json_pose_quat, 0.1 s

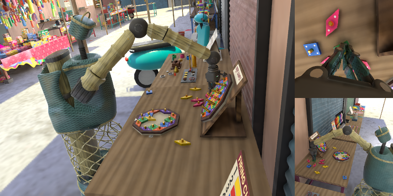R 889 -146 61, -1 1 -100, -69 -73 0, 6. Base. Camera 621 -1534 707, -11 91 -41, 99 5 -15
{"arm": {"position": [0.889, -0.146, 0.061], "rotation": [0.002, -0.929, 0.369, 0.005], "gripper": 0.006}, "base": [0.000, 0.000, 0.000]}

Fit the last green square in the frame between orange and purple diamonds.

{"arm": {"position": [0.859, -0.156, 0.078], "rotation": [0.002, -0.939, 0.345, 0.006], "gripper": 0.000}}
